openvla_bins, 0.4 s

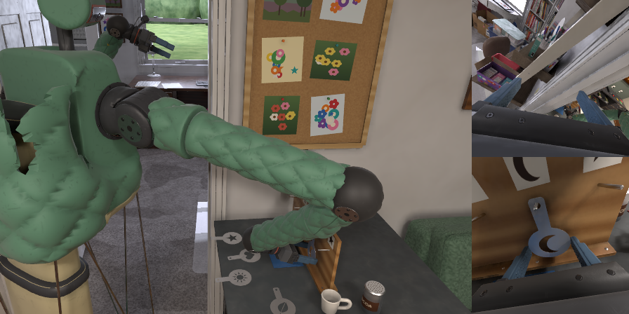R 255 335 1220, 92 29 27, 14 39 -91, 77. L -268 -425 1405, 89 36 29, 31 2 -95, 110. Camera 1663, 3 -92 -40

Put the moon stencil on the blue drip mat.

125 126 128 128 128 129 165 128 128 128 128 128 128 255
